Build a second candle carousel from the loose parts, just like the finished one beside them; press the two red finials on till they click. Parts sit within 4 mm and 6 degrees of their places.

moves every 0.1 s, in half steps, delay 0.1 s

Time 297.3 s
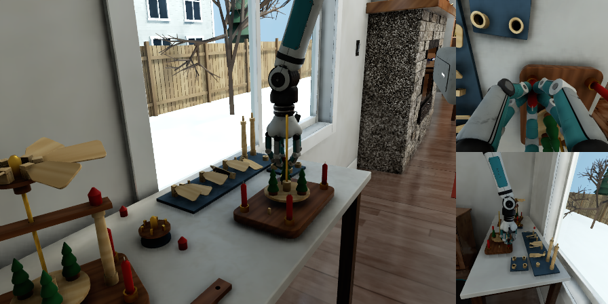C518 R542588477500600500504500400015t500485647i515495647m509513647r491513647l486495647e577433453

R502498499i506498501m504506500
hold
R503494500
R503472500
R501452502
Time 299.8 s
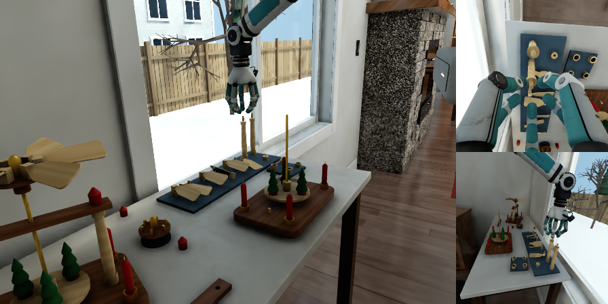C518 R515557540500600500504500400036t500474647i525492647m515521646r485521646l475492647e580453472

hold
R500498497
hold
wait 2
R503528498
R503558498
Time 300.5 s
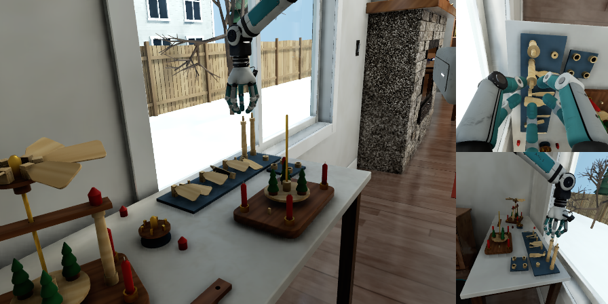C518 R515557540500600500504500400036t500474647i525492647m515521646r485521646l475492647e580453472

R502570499
R501564502501502502500
R503550500
R503534498
R502514499
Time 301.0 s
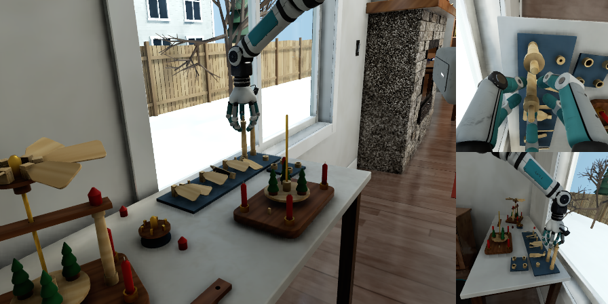C518 R515574540500600500503500400036t500474647i525492647m515521646r485521646l475492647e578463474

R502502499
hold
R502498499
Rt500502500i498501500m499499500r501499500l502501500
Rt500505500i495502500m497496500r503496500l506502500
Rt500505500i495502500
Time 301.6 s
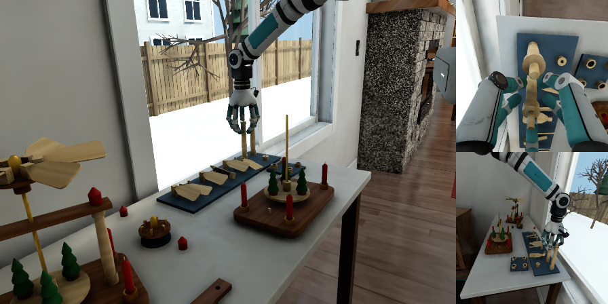C518 R515576540500600500503500400035t500475647i524492647m515521646r485521646l476492647e577465475

Rt500505500i494502500m497496500r503496500l506502500
Rt500505500i494501500m497496500r503496500l506502500
Rt500505500i494502500m497496500r503496500l506502500
Rt500505500i494502499m497496500r503496500l506502499
Rt500505500i494502499m497496500r503496500l506502499
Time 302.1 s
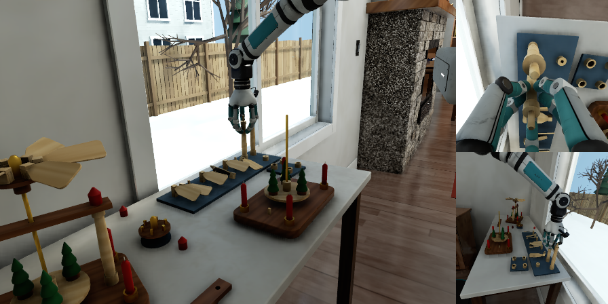C518 R515576540500600500503500400021t500482647i517495647m511516647r489516647l484495647e577465475

Rt500505500i494502500m497496500r503496500l506502500
Ri499500500m499499500r501499500l501500500
Rt500504497i493502495m496495496r504495496l507502495
Rt500508494i487504491m493490492r507490492l513504491
R502494499t500511493i483505489m490486490r510486490l517505489
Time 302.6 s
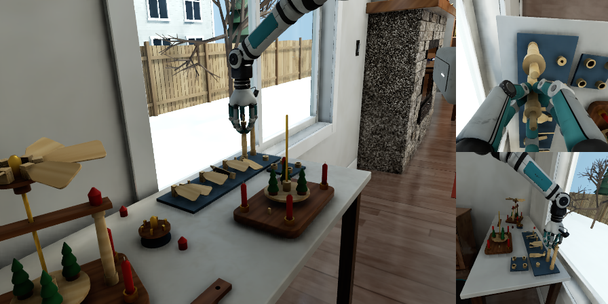C518 R515576540500600500503500400014t500486647i514496647m509513647r491513647l487496647e577465475

R502476499t500510494m491487491r509487491
R500458497r509488492
R499460488500498500500m491488492
R496472473
R488476449500496500500
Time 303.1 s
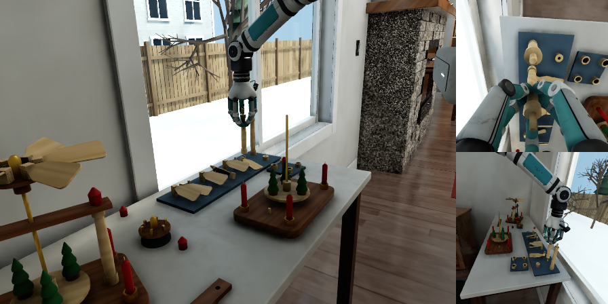C518 R514569538500600500504500400012t500487646i513496647m509512646r491512646l487496647e578460473

R481472425500492500500
R478470400500488500500
R476472384500486500500
R482476378500482500500
R491480377499476498500
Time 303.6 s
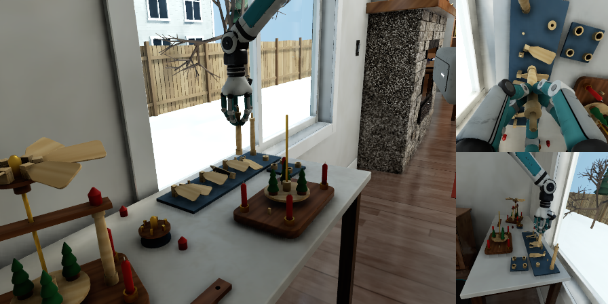C518 R509562513500600501514501401012t500487646i513496647m509512646r491512646l487496647e576444462

R505484376497472500500
R515490376498470501500
R515492376498474501500
R509494375499482498500
R509496375499486498500
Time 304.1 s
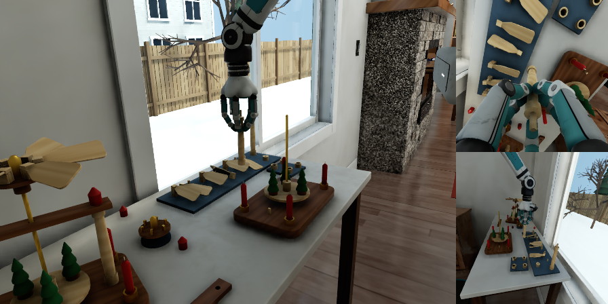C518 R510559479499600500538501407012t500487646i513496647m509512646r491512646l487496647e577428446

R512496376498488501500
R521498377498490501500
R529502379499492498500
R539508382499490498500
R544512390498490501500
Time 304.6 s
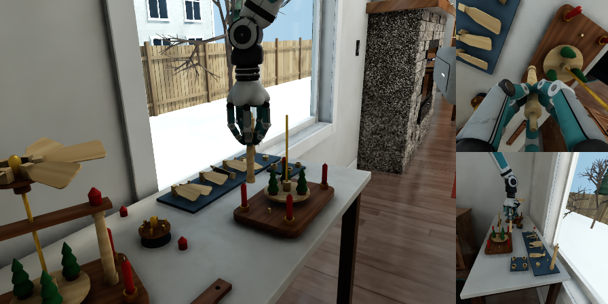C518 R516560445500600501547501412012t500487646i513496647m509512646r491512646l487496647e578419429

R542514414498492501500
R531514441497494500500
R520520466497496500500
R512524482
R507516493
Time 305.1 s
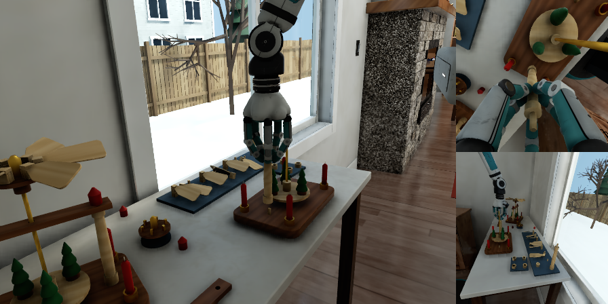C518 R524565426500600500553500415012t500487646i513496647m509512646r491512646l487496647e580416420

hold
hold
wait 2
R502496503
hold
R504498502
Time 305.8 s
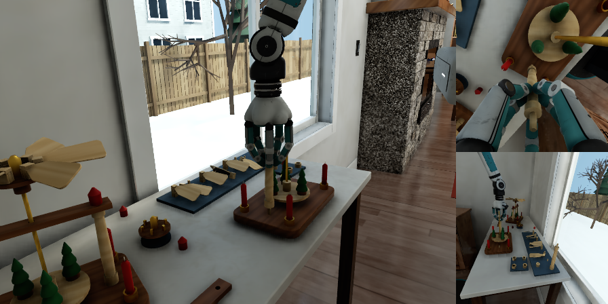C518 R524566426500600499553500415012t500487646i513496647m509512646r491512646l487496647e578417419

hold
hold
hold
R502502503
R502508503
R502514503t500509495m490489492r510489492l516504490
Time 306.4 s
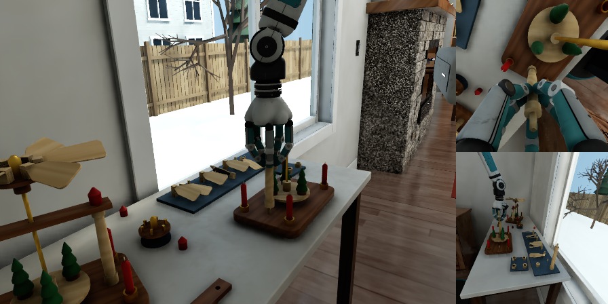C518 R524567426500600499553500415012t500487646i513496647m509512646r491512646l487496647e578417420

R501518502
R503522500
R503520500
R503510500
R503502500
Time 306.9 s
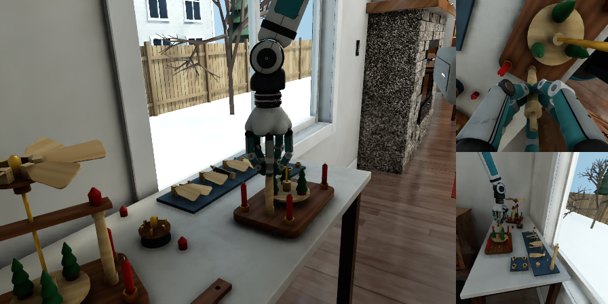C518 R524572427500600499553500415012t500487646i513496647m509512646r491512646l487496646e575421420

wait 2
Rt500505497i491502495m495494496r505494496l508502495
Rt500499500i499500500m500499500r500499500l501500500
Ri501500500m500501500r500501500l499500500
Rm500501500r500501500
Rt500500499i501500499m500501499l500500499
Rt500499500m501501500r500501500l499500500
Rt500495500i505498500m503504500r497504500l495498500
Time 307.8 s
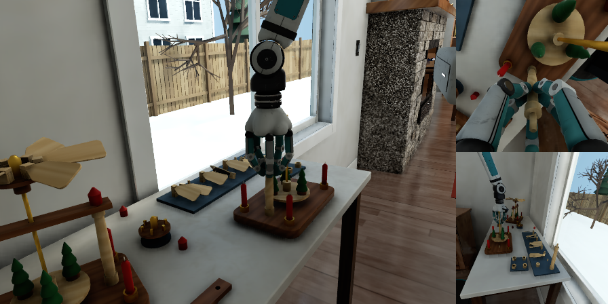C518 R524572427500600499553500415016t500485646i515496647m510514646r490514647l485496647e575421420

Rt500490500i509496500m506508500r494508499l490496499
Rt500490500i509497500r494508500l490496500
Rm503504500r496505500l493498500
hold
Rl499500500
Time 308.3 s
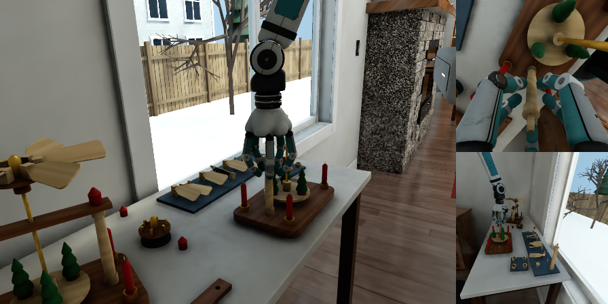C518 R524572427500600499553500415036t500474646i524492646m515521646r485521646l475492646e575421420

R501476502
R501440502
R504422502
R504432502
R500448510
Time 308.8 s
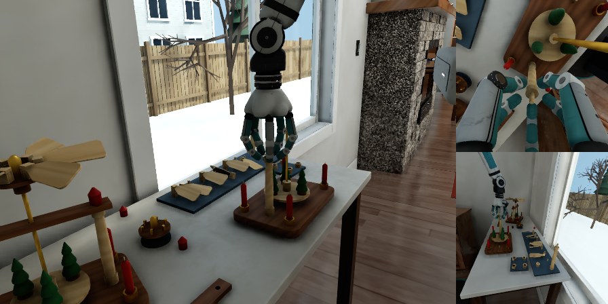C518 R524560427499600500553500415036t500474646i525492646m515521646r484521646l475492646e581415419

R496460525500502500500
R490464551500506500500
R483466583500510500500
R481470607500512500500
R480478620502512499500
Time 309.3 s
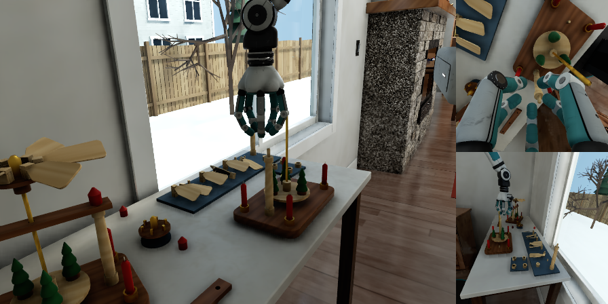C518 R521550441499600499548500412036t500474646i525492646m515521646r484521646l475492646e587411423

R481486624502512499500
R480490624500512500500
R483496625501512502500
R487502627503512500500
R492506626503514500500
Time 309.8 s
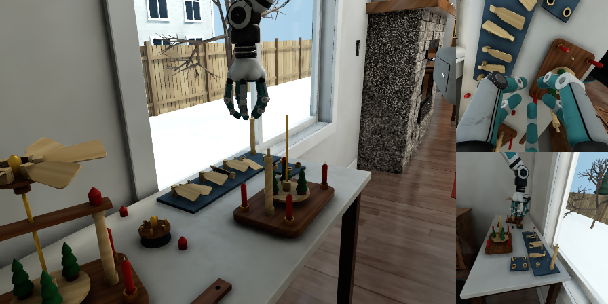C518 R515547475500600499537500407036t500474646i525492646m515521646r484521646l475492646e584417438

R494508627501516502500
R496506628500518500500
R498506629502518499500
R503508625503518500500
R508508625501520502500
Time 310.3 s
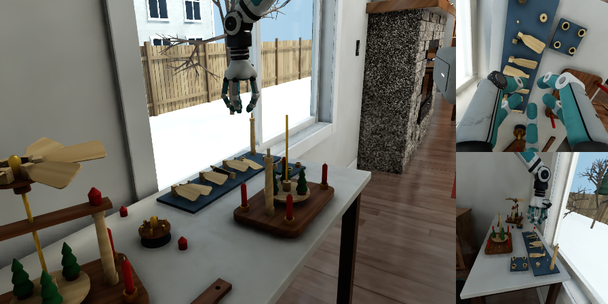C518 R513550511501600500522500403036t500474646i525492646m515521646r484521646l475492646e581431455

R518510625501518502500
R530514621503516500500
R541520616503514500500
R550524612501512502500
R545520584501508502500
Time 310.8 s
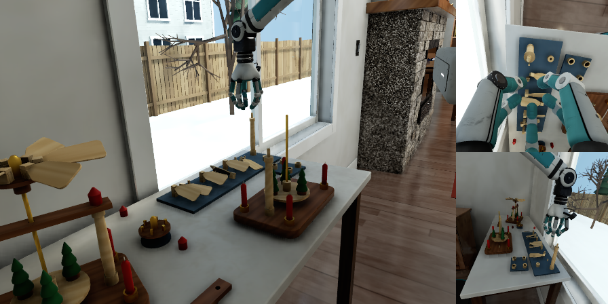C518 R518554541500600500508500400036t500474646i525492646m515521646r484521646l475492646e582450472

R522510538
R505500507
R499496496
hold
hold
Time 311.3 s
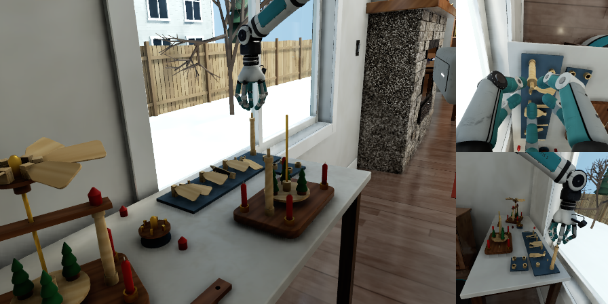C518 R524557552500600500504500400036t500474646i525492646m515521646r484521646l475492646e584457478

hold
R499498496
hold
hold
hold
R503528498
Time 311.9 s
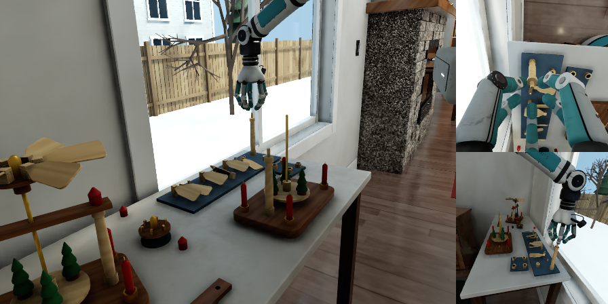C518 R524557552500600500504500400036t500474646i525492646m515521646r484521646l475492646e584457478

R502558496499500498500
R502570496
R500564497
R502550499
R502534499
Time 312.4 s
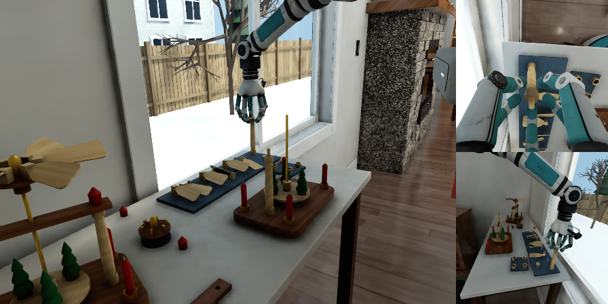C518 R524569552501600500504500400036t500474646i525492646m515521646r484521646l475492646e583466479

R503516498
hold
hold
hold
hold
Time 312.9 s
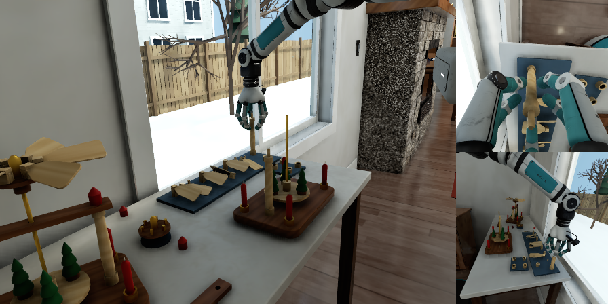C518 R524576552500600500504500400036t500474646i525492646m515521646r484521646l475492646e582470480

Rt500503500i497501500m498498500r502498500l503501500
Rt500504500i496501500m497497500r503497500l504501500
Rt500504500i496501500m497496500r503497500l504501500
Rt500504500i495501500m498496500r503496500l505501500
Rt500504500i495501500m498496500r502496500l505501500
Rt500504500i495501500m497496500r502496500l505501500
Rt500504500i495502500m497496500r503496500l505502500
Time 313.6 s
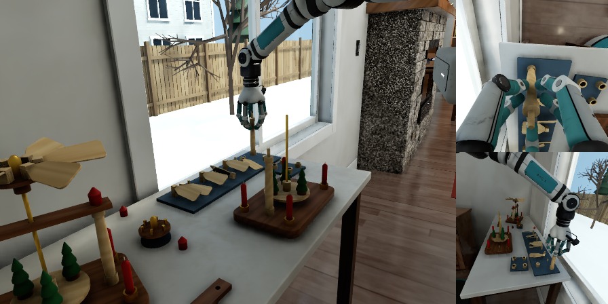C518 R524575552500600500504500400025t500480646i519494647m512516646r488517647l481494647e582470480

Rt500504500i495502500m497496500r503496500l505502500
Rt500504500i495502500m497496500r503496500l505502500
Rt500504500i495502500m497496500r503496500l505502500
Rt500501500i498501499m499499499r501499499l502501499
Rt500504497i492502495m496494495r504494496l508503495
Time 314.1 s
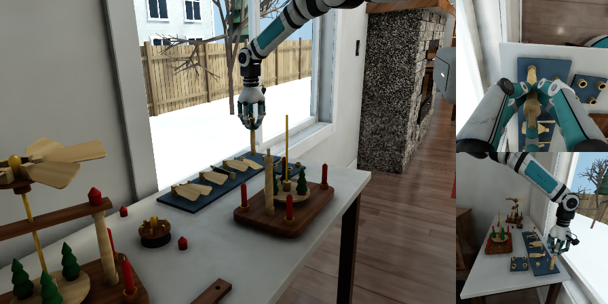C518 R524575552500600500504500400015t500485647i514496648m509512648r491513647l485495648e582470480

Rt500508495i487504491m492489492r508490492l514504491
Rt500510494i484505490m490487491r509487491l516505490
R502486499
R502464499
R504458492
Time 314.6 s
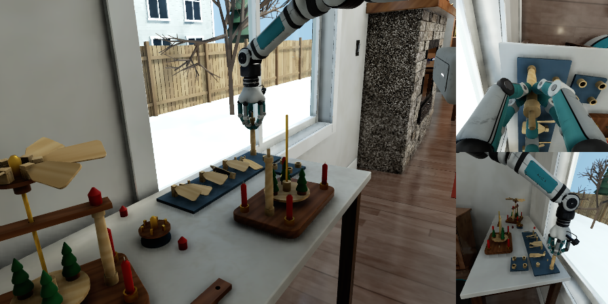C518 R524575552501600500504500400012t500486646i513496646m508511646r492512646l487496647e582469480

R508468480
R513478464
R518482450
R524482437
R527484427
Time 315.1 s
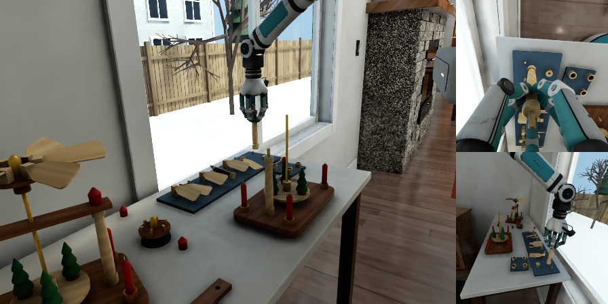C518 R526567545500600500504500400012t500486646i513496646m508511646r492511646l487495647e584454476

R528484419
R529484410
R532486404
R535490397
R542496394
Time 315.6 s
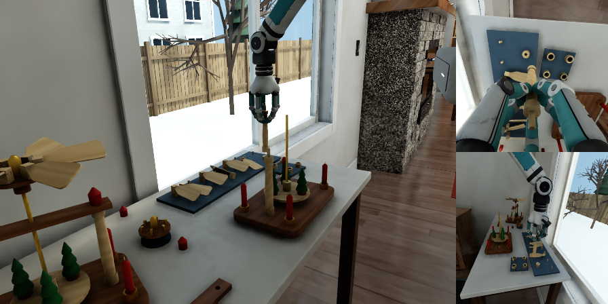C518 R534563522500600500504500400012t500486646i513496646m508511646r492511646l487495647e587434466

R551502392
R557506391
R555506387
R545500384
R533494381
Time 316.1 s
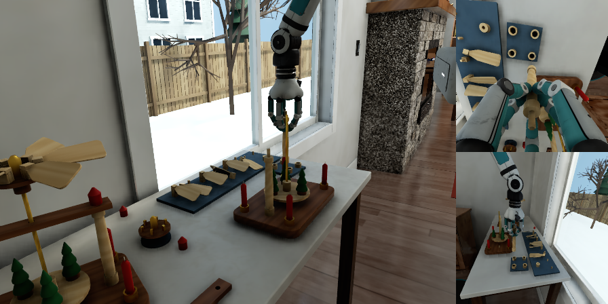C518 R548564492500600501504501400012t500486646i513496646m508511646r492511646l487495647e592419452

R521492392
R510492414
R504500443
R502514469
R502518486i485503491m492488491r508489492l516506490
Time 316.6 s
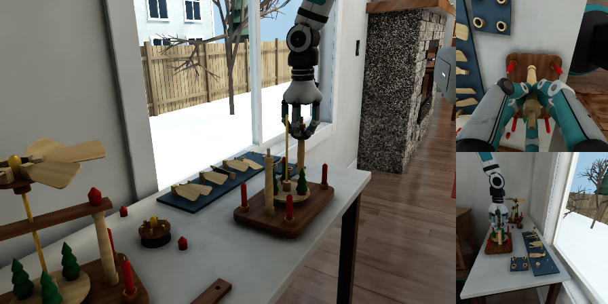C518 R552563466500600501504501400012t500486646i513496646m508511646r492511646l487495647e593411440

R502508496
hold
hold
hold
hold
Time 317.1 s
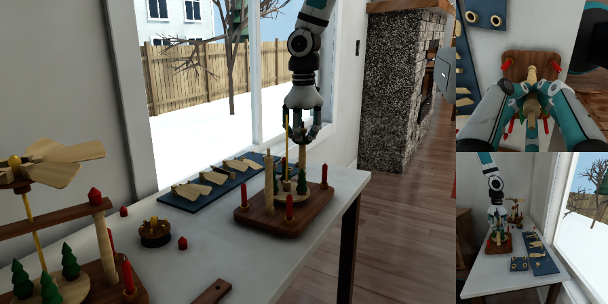C518 R553566464501600500504500400012t500486646i513495646m508511646r492511646l487496647e592412440

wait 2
R502504503
R501510504
R500514503
R500518500
R502522499
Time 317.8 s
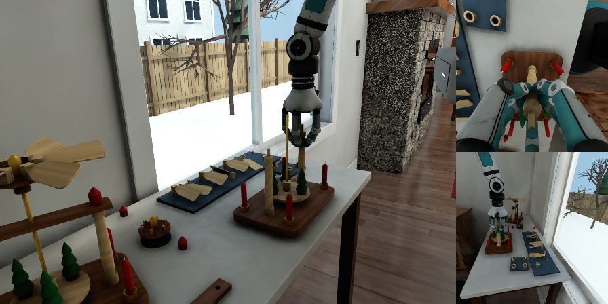C518 R552569465501600500504500400012t500486646i513495646m508511646r492511646l487496647e590414441

R503522500
R503512500
R503502500i485504491m491489492l516505490
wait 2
Rt500505498i492502496m495494497r504494497l508503496
Rt500499500i499500500m500499500r500499500l500501500
Ri501500500m501500500r500501500l499500500
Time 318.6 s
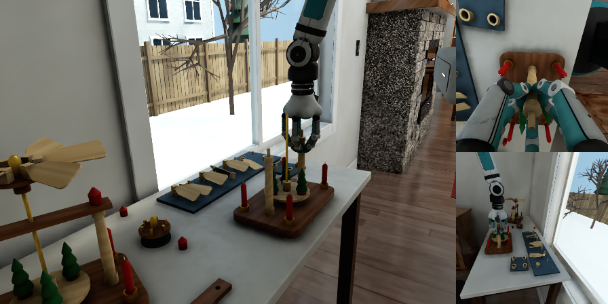C518 R552572465500600500504500400013t500485646i514496647m509511647r492512646l486496647e588416443

Rm500500499
Rt500499499i501500499m500501499r500501499l500500499
Ri501499499m500501499r499501499l499500499
Rt500495500i505498500m503505500r497504500l495498500
Rt500491501i509496500m506509500r494507500l489496500
Ri509497500l490497500
